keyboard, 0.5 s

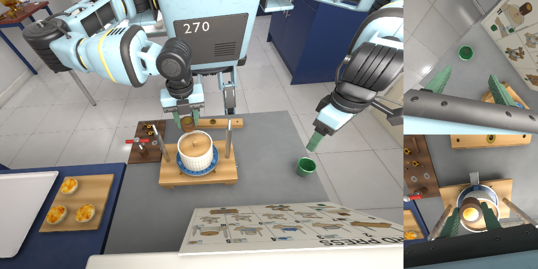R -75 413 388, 0 100 1, 99 0 13, 43. L 290 407 300, 0 100 0, -81 0 -58, 78. Base. Camera 1340, -6 77 63, 100 8 0

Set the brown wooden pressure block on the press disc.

R> d16 f4 s41 e5 x10
